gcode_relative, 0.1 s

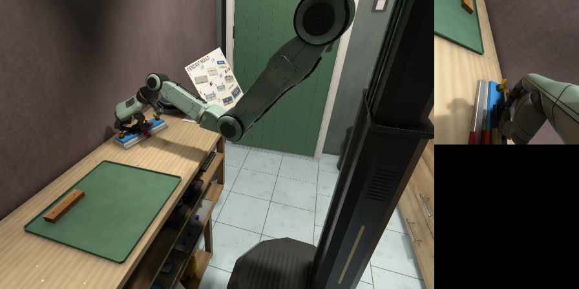R 780 -57 48, 31 -26 -91, 74 67 6, 1, tips 23 40 129, 25 68 131, 8 52 82, -13 50 73. Base. Camera 65 713 585, 32 -78 -54, -93 -37 -2

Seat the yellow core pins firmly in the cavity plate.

G91 G1 X0.0 Y0.0 Z0.0 A0.0 B0.0 C0.0 S6.5
M100 (thumb) -0.1 -3.0 0.0
M100 (index) -1.0 4.4 0.2
M100 (middle) 0.0 0.0 3.1
M100 (ring) 0.0 -1.0 3.1
